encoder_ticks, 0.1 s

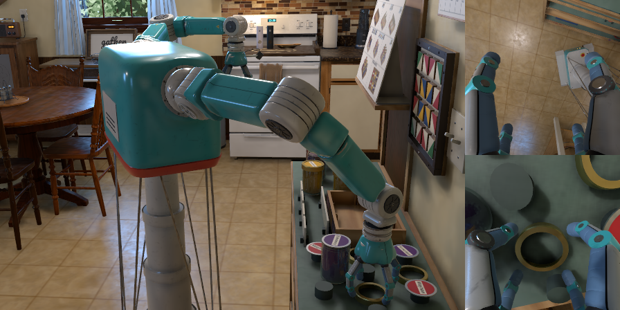R joints 44 94 -89 93 -81 43 -83, 307 -596 35, 0 1 -100, -6 -100 -1, 83, tips 0 -48 123, 48 0 123, 0 48 123, -48 0 123. L joints 77 84 -64 117 -77 92 -7, 390 342 308, 0 0 -100, 53 -85 0, 126, tips 0 73 123, 73 0 123, 0 -73 123, -73 0 123. Torso joints 570. Base. Camera -349 -1399 687, 36 87 -32, 92 -39 -2
2554,3122,1035,3102,1131,2542,1106,83,0,-48,123,48,0,123,0,48,123,-48,0,123,2930,3005,1320,3380,1176,3091,1965,126,0,73,123,73,0,123,0,-73,123,-73,0,123,570,0,0,2048

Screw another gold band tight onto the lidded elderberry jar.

2545,3107,1033,3091,1126,2529,1109,78,0,-45,123,43,0,123,0,43,123,-43,0,123,2930,3006,1320,3380,1176,3091,1965,126,0,73,123,73,0,123,0,-73,123,-73,0,123,570,0,0,2048
